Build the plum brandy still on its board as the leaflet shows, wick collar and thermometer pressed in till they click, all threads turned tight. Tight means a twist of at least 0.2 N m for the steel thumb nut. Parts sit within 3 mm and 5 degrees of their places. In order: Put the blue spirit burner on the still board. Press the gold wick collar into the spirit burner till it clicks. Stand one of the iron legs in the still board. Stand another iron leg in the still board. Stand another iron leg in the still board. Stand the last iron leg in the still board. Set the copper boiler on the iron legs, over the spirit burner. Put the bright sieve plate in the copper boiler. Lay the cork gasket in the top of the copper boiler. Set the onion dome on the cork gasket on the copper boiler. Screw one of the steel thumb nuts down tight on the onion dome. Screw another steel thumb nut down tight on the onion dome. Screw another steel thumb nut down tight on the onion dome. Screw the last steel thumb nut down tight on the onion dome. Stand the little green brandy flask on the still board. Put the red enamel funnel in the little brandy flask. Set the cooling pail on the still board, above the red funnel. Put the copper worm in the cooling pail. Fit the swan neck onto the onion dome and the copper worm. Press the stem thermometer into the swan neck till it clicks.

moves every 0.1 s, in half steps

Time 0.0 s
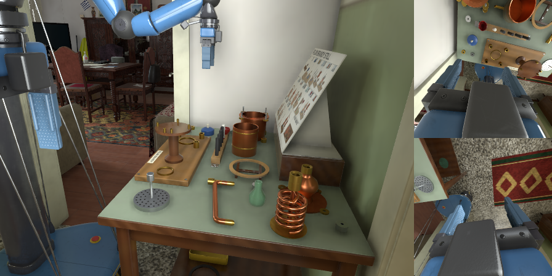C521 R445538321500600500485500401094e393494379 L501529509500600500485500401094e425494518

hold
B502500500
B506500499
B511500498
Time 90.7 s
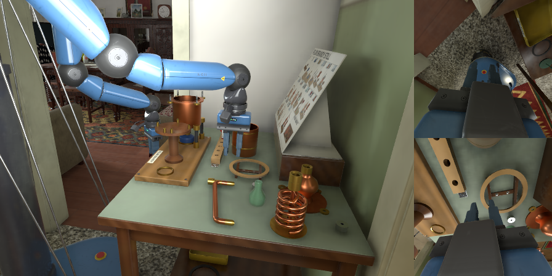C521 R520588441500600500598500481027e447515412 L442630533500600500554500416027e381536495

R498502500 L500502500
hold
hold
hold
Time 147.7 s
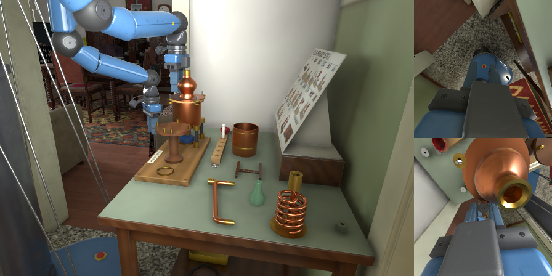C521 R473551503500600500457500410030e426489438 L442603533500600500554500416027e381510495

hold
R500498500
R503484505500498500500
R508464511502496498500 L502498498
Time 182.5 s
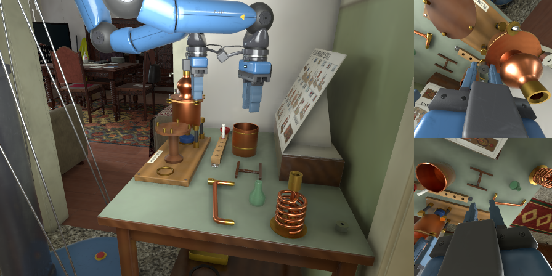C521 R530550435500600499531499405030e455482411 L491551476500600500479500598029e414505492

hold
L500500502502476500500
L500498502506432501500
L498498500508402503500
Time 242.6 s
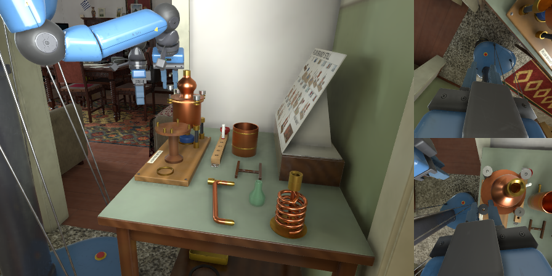C521 R469543482497589546600500507024e410507405 L435566514500600500531500405029e358505489

R500506500
R498518498
R498522498502500500500
R498520498
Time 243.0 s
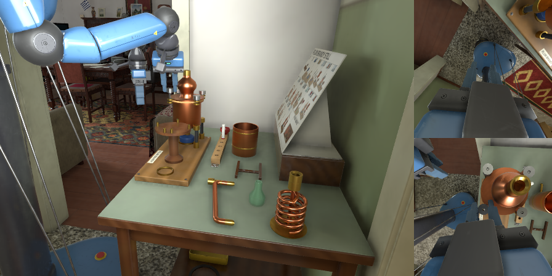C521 R468546482497589546600500507024e410507404 L435566514500600500531500405029e358505489

R498518498
R500518500
R500512500
hold
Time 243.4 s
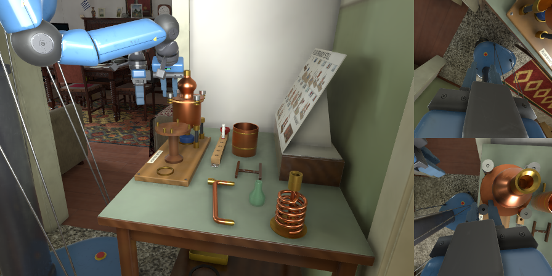C521 R468550482497588547600500507024e409507404 L435566514500600500531500405029e358505489

hold
R500500500500500500510
R500500500500500500507
hold
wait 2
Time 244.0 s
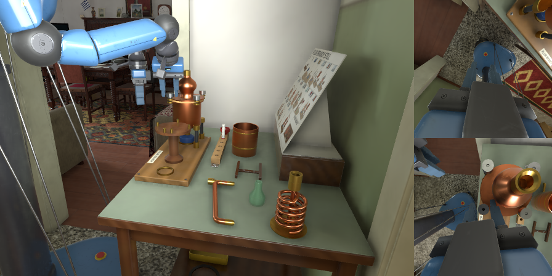C521 R468550482497588547600500507031e409507404 L435566514500600500531500405029e358505489

R500500500
R500500500498500500500
R500496498490500499500
R500494498482500497500
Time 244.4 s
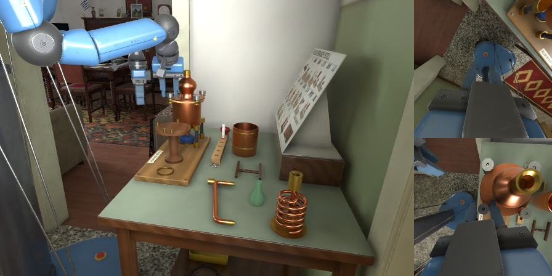C521 R468550481497590544600500507031e409507405 L435566514500600500531500405029e358505489

R500498498474500498500
R500504498470500500500
R501504496468500497500
R499502496466500497500
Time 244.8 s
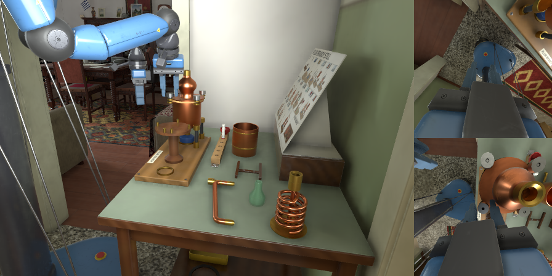C521 R469550481499597524600500507031e413505411 L435566514500600500531500405029e358505489

R499500496468500497500
R501500496474500498500
R501502496480500499500
R500502498486500500500
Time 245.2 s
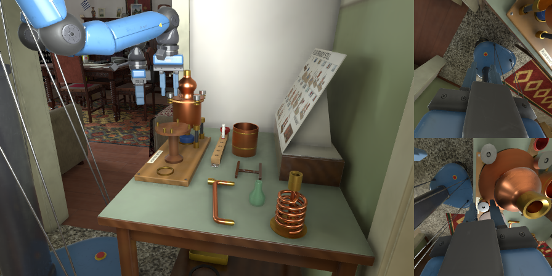C521 R468550480500600503600500507031e416502418 L434566514500600500531500405029e358505489

hold
R502500500498500500500
R500500500
hold
R500500502500500500469
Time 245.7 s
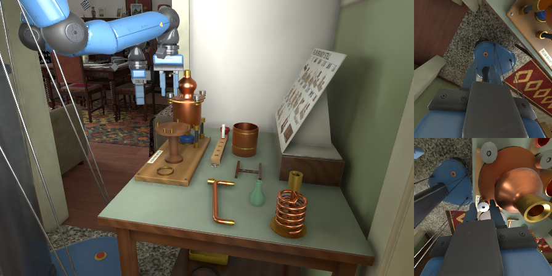C521 R468550480500600500600500507031e417502419 L435566514500600500531500405029e358505489

hold
hold
hold
hold
hold
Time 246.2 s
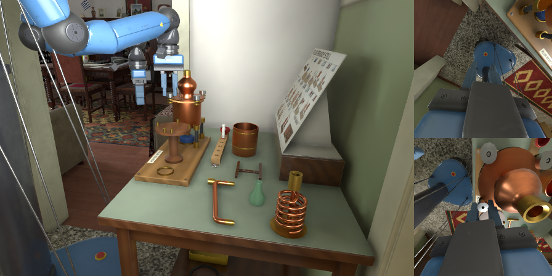C521 R468550480500600500600500507024e417502419 L435566514500600500531500405029e358505489

R500500500500516500500
R500502500500558502500
R500502502500592502500
R502502502500606502500
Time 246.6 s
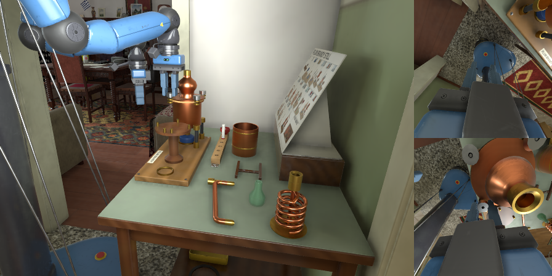C521 R468550480500600500595500469024e417501420 L434566514500600500531500405029e358505489

R502504502500608500500
R502504502500608500500
R502504502500608500500
R502504500500606500500
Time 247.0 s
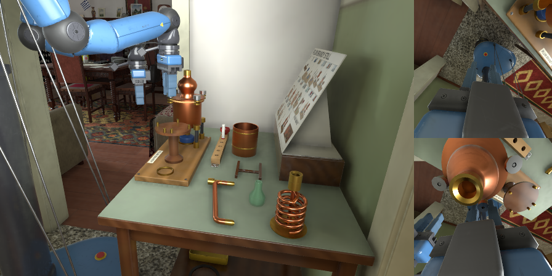C521 R468550480500600500542500409024e417501420 L434566513500600500531500405029e358505489

R502504500500606500500
R502504500500608500500
R502504500500608500500
R502504498500608500500
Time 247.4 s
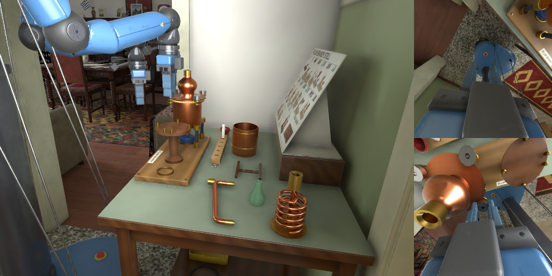C521 R468550481500600500464500407024e418501420 L434566514500600500531500405029e358505489

R502502498500608500500
R500502498500608500500
R500502498500606500500
R500502500500606500500
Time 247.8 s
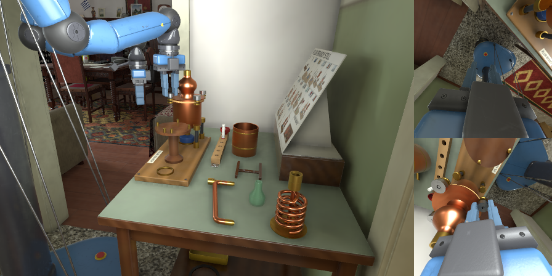C521 R469550480500600500407500462024e417501420 L435566514500600500531500405029e358505489

R500502500500608500500
R500502500500608500500
R500502498500592502500
R500502498500550502500
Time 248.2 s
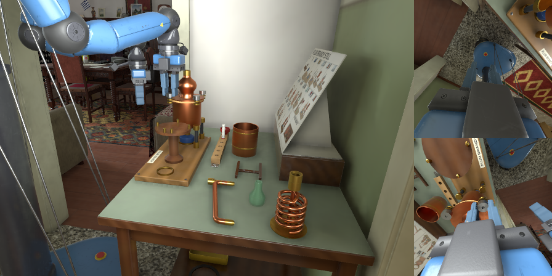C521 R469550481500600500407500537024e417501420 L434566514500600500531500405029e358505489

hold
hold
R500502500500500500510
R500502500500500500505
hold
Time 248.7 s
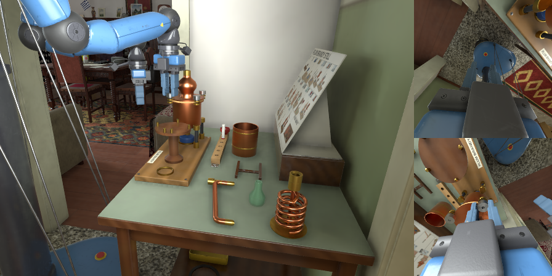C521 R469551481500600500410500544024e417501420 L435566514500600500531500405029e358505489

hold
hold
hold
R500498500500496500500
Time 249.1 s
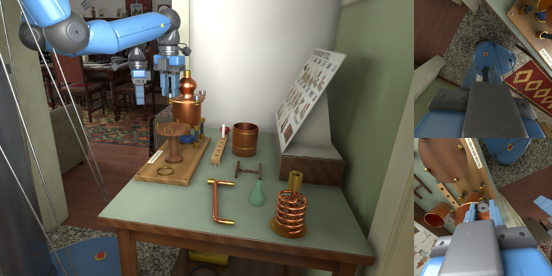C521 R469551480500600500410500543029e417501420 L435566514500600500531500405029e358505489

R500498500501462496500
R500496500503420492500
R500498500503396492500
R500500500501392492500
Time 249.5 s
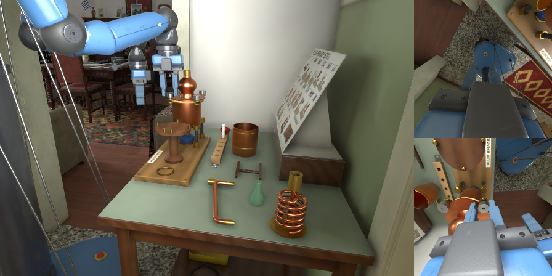C521 R469550480503600503400504494029e416502418 L435566514500600500531500405029e358505489

R500500500497392493500
R500498500495392495500
R500498500494392497500
R500500500494392497500
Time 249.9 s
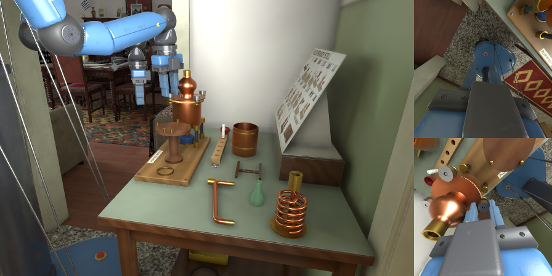C521 R469550480505600503436506423029e415503418 L435566514500600500531500405029e358505489

R500500500495392495500
R500500500495392495500
R500500500494392497500
R500500500494392497500
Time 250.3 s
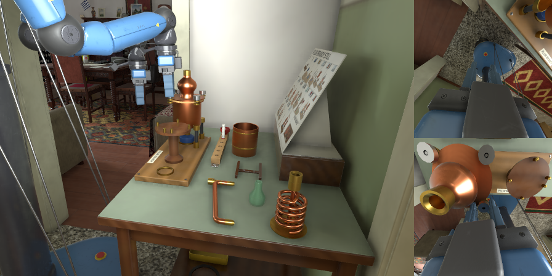C521 R469550480505600503513503401029e415503418 L435566514500600500531500405029e358505489

R500500500494392497500
R500500500494390497500
R500500500495392495500
R500498500495392495500
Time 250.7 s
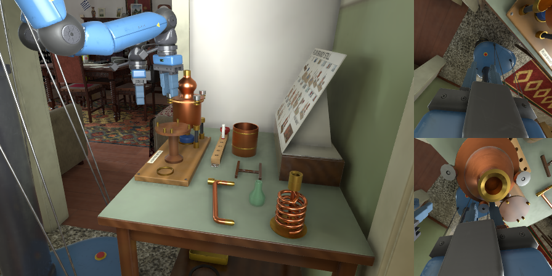C521 R469551481505600503582498442029e415503418 L435566514500600500531500405029e358505489

R500498500494392497500
R500500500494392497500
R500500500495392495500
R500500500495392495500
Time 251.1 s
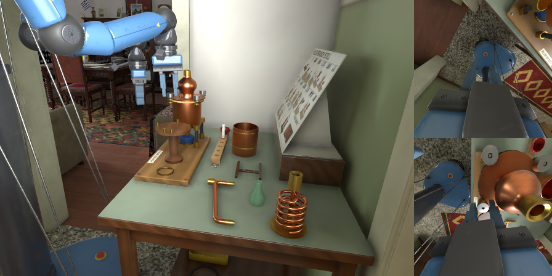C521 R469550480505600503598494520029e415503418 L435566514500600500531500405029e358505489

R500500500494390497500
R500500500494392497500
R500498500494392497500
R500498500496392497500
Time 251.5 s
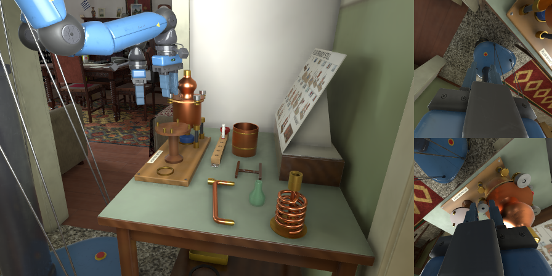C521 R469550480505600503551495586029e415502418 L435566514500600500531500405029e358505489

R500500500496392497500
R500500500494392499500
R498500500492392503500
R500500500493394505500
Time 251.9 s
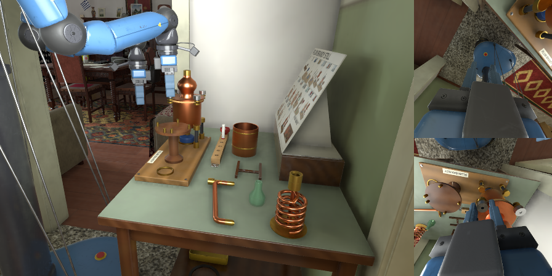C521 R469550480502600502472499596029e416502419 L435566514500600500531500405029e358505489

R500500500495428505500
R500498500498472502500
hold
R498500498500500500471
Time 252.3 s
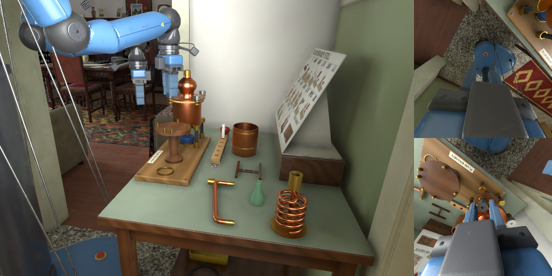C521 R469550481500600500443500582029e418501420 L435566514500600500531500405029e358505489

hold
hold
hold
hold
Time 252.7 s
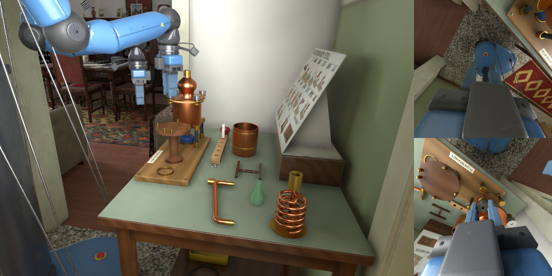C521 R469550480500600500443500582024e417501420 L435566514500600500531500405029e358505489

hold
R500500502500504500500
R500500502500536500500
R500502500500580500500
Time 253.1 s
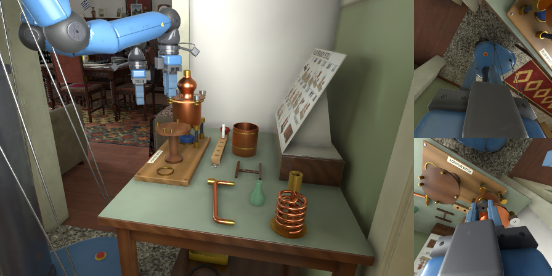C521 R469550480500600500460500592024e418501420 L435566514500600500531500405029e358505489

R500502500500604500500
R500502500500608500500
R500502500500608500500
R500502500500608500500
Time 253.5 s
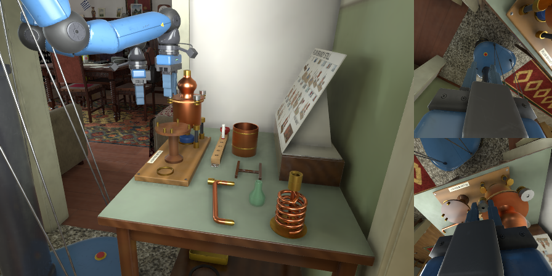C521 R469550480500600500540500592024e418501420 L435566514500600500531500405029e358505489

R500502500500608500500
R500502500500608500500
R500502500500608500500
R500502502500610500500
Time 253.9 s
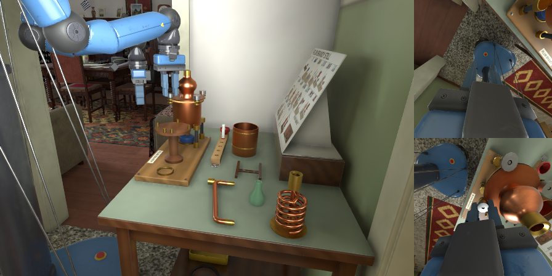C521 R469550480500600500594500533024e418501420 L435566514500600500531500405029e358505489

R500502502500610500500
R500502500500608500500
R500502500500608500500
R500502500500608500500
